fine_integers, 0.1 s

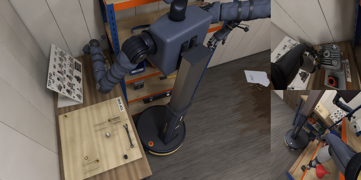R 16 -465 242, 0 0 -100, 13 99 0, 96, tips 15 -12 123, 21 106 124, 4 106 125, -13 107 122, -28 104 102. L 580 287 187, 11 -7 -99, -96 -25 -9, 29, tips 15 -25 124, 24 -69 125, 6 -69 125, -10 -41 65, -22 -39 59. Base. Camera -428 561 1135, 46 -30 -83, -59 -81 -4
1634,-46531,24212,-2068,-31334,-33,9600,1497,-1198,12308,2110,10568,12423,397,10621,12529,-1253,10671,12162,-2811,10439,10221,57955,28683,18728,-24680,19156,-2015,2918,1536,-2455,12383,2362,-6872,12530,611,-6873,12529,-992,-4068,6510,-2157,-3939,5927,0,0,0

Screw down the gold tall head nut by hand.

1696,-46603,24168,-2069,-31330,-51,9600,1493,-1193,12310,2112,10562,12425,393,10616,12531,-1256,10666,12164,-2812,10435,10223,57980,28718,18656,-28734,12844,-1899,2934,1549,-2465,12384,2363,-6925,12528,610,-6839,12529,-994,-4074,6520,-2130,-3936,5904,4,0,-3
